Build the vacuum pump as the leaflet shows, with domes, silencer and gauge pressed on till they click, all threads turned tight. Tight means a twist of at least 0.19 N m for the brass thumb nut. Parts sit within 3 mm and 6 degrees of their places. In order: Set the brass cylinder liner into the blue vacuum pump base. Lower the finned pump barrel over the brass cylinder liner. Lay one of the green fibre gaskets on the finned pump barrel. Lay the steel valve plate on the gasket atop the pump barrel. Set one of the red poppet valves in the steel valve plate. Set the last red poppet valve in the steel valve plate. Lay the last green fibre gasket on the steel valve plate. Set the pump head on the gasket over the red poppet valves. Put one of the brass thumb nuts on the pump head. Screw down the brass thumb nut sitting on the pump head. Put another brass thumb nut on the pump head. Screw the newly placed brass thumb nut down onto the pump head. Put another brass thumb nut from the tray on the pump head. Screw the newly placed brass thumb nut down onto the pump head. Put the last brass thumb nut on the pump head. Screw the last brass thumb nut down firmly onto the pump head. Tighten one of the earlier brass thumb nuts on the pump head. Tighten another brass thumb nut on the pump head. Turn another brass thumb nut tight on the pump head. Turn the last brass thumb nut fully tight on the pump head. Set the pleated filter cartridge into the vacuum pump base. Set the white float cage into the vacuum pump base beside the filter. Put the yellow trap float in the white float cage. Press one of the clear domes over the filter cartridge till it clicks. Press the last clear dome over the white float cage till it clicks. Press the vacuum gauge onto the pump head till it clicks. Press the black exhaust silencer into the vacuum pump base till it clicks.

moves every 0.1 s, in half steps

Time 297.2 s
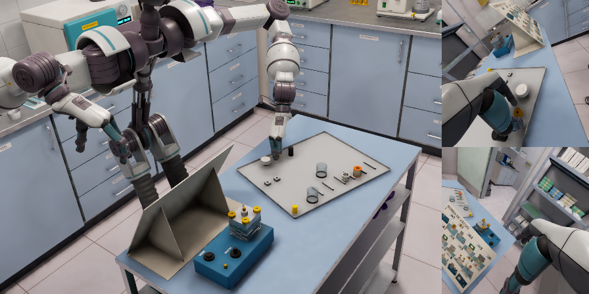C532 R407651497500600500593500463119t521486652i530630654m506630655e283633547 L532760645499600500521500598017t521468653i523416655m508445593e544652771

hold
L500504500
L500500500
hold
Lt501499500i500501500
Lt500496500i500505500
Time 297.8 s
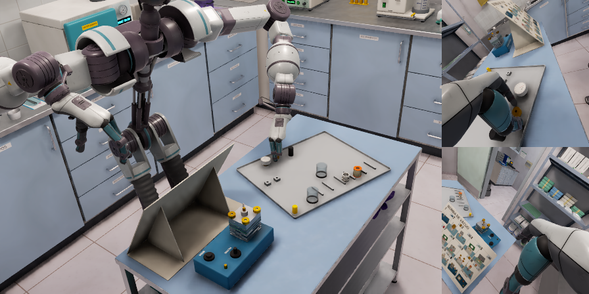C532 R407651497500600500593500463119t521486652i530630654m506630655e283633547 L532761646499600500521500598016t521467653i523416655m508445593e544653771

hold
L500500500500498500500i500505500
Lt500497500i500505500
Li500505500
Lt500501501i500503500
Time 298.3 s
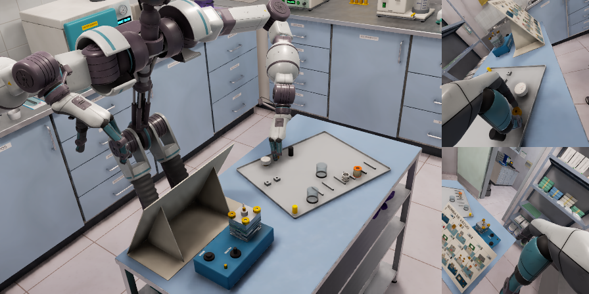C532 R407651497500600500593500463119t521486652i530630654m506630655e283633547 L532761646499600500520500598009t521464653i523423655m508445593e544653771

Lt501498500i501503499m500500499
Lt501494499i501506498m500501496
Lt501490497i501508497
Li501507498m500500496
L500496500t501490498i501509498m500500496
